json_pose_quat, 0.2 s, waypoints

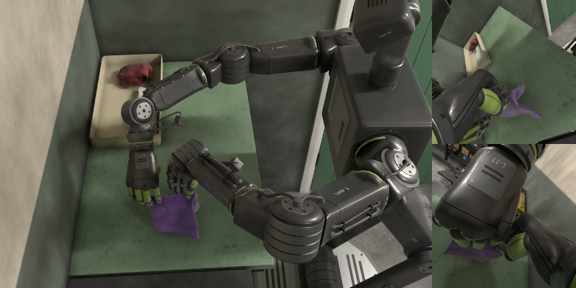R 548 143 1001, -8 13 -99, -6 99 13, 4, tips 16 29 124, 21 48 125, 3 47 126, -13 47 122, -28 49 110. L 468 119 1004, 13 16 -98, -6 99 15, 0, tips 14 -33 123, 20 -49 124, 3 -47 126, -13 -47 121, -27 -49 109. Base. Camera 402 836 1959, 0 -68 -74, -100 0 0
{"right": {"position": [0.548, 0.143, 1.001], "rotation": [0.039, 0.031, -0.997, -0.064], "gripper": 0.004, "thumb": [0.016, 0.029, 0.124], "index": [0.021, 0.048, 0.125], "middle": [0.003, 0.047, 0.126], "ring": [-0.013, 0.047, 0.122], "little": [-0.028, 0.049, 0.110]}, "left": {"position": [0.468, 0.119, 1.004], "rotation": [0.067, -0.026, 0.994, 0.078], "gripper": 0.000, "thumb": [0.014, -0.033, 0.123], "index": [0.020, -0.049, 0.124], "middle": [0.003, -0.047, 0.126], "ring": [-0.013, -0.047, 0.121], "little": [-0.027, -0.049, 0.109]}, "base": [0.000, 0.000, 0.000]}

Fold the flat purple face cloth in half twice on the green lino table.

{"right": {"position": [0.550, 0.108, 0.962], "rotation": [0.042, 0.033, -0.992, -0.111], "gripper": 0.000, "thumb": [0.020, 0.067, 0.107], "index": [0.018, 0.027, 0.113], "middle": [0.005, 0.037, 0.119], "little": [-0.028, 0.050, 0.110]}, "left": {"position": [0.471, 0.084, 0.965], "rotation": [0.067, -0.022, 0.989, 0.127], "thumb": [0.019, -0.068, 0.107], "index": [0.020, -0.032, 0.116], "middle": [0.005, -0.036, 0.119]}}
